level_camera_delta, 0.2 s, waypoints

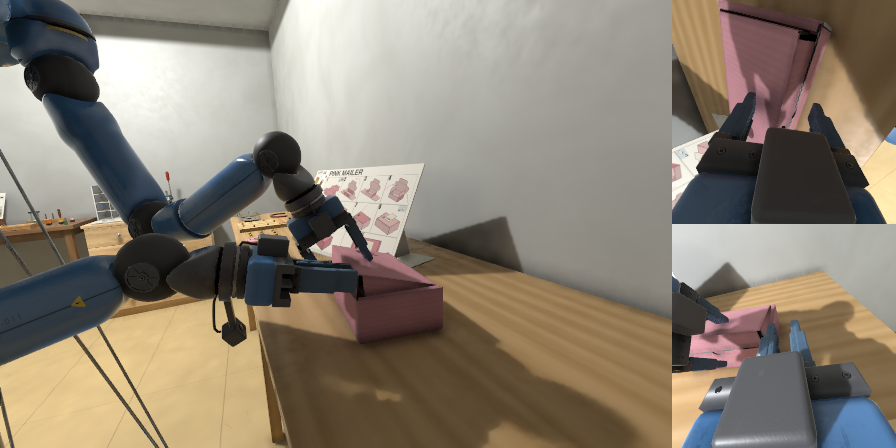R 0 140 377, 94 21 25, 26 -2 -97, 20. L 6 171 514, 43 89 11, -87 45 -21, 77. Base. Camera 264, -1 18 98, 100 7 0

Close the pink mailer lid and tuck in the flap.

R500500500 L493506499499500501504
